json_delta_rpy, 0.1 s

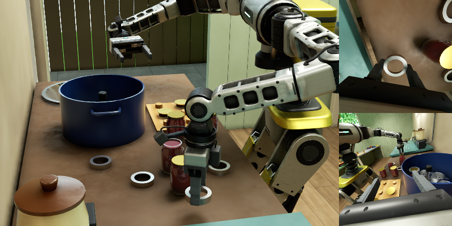R 444 -178 191, -34 93 -17, 94 34 0, 88. L 300 471 62, 0 0 -100, -28 -96 0, 58. Base. Camera 413 1402 637, -5 -92 -38, -100 5 0

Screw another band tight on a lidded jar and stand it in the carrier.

{"left": {"position": {"x": 1.9, "y": -6.8, "z": 14.0}, "rotation": {"roll": 0.1, "pitch": 0.2, "yaw": 11.6}, "grip": 0.47}}
